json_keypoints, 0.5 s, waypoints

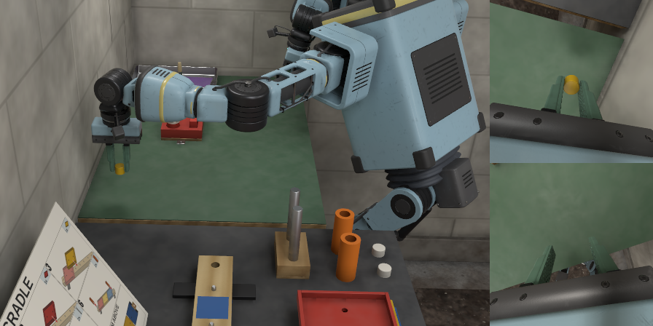R 300 141 141, 21 15 -97, 57 -82 0, 54. L 303 753 99, -1 1 -100, 73 69 0, 23. Base. Camera -816 1535 898, 58 -64 -50, -73 -68 3
{"right": {"points": [274.7, 123.0, 256.8, 278.8, 171.4, 140.9, 321.2, 110.2, 140.8]}, "left": {"points": [304.4, 751.5, 218.9, 319.1, 767.3, 98.9, 287.9, 737.8, 98.9]}, "base": [0.0, 0.0, 0.000]}

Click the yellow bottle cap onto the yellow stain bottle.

{"right": {"points": [274.8, 122.9, 256.8, 278.9, 171.3, 140.9, 321.2, 110.1, 140.8]}, "left": {"points": [399.7, 588.3, 281.7, 407.0, 596.2, 161.8, 391.9, 582.0, 161.7]}, "base": [0.1, 0.0, 0.000]}
